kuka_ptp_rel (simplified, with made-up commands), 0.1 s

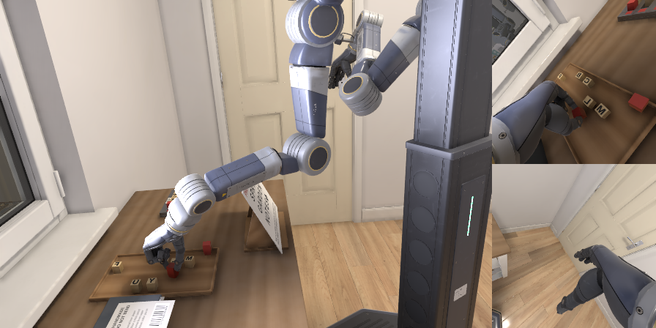R joints -66 50 72 127 -37 -97 -36, 422 -165 335, 0 0 -100, 100 0 0, 96, tips 15 -12 123, 21 106 124, 4 106 125, -13 107 122, -28 104 102. L joints 75 9 19 75 30 -64 -63, 171 599 40, 0 0 -100, -76 -65 0, 6, tips 15 -31 124, 16 -60 125, 7 -43 72, -10 -40 64, -21 -39 58. Torso joints 689. Base. Camera -587 724 550, 85 -40 -34, -46 -88 -10

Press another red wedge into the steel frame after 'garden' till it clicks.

L: PTP_REL {A1 -0.39, A2 -0.22, A3 -0.09, A4 2.49, A5 -0.79, A6 -1.52, A7 2.16}
L: GRIP(0.0)
L: SET_middle({middle_x 0.0, middle_y 0.0, middle_z -1.2})
L: SET_ring({ring_x 0.0, ring_y -0.1, ring_z -2.3})
L: SET_little({little_x 0.1, little_y -1.5, little_z -1.8})
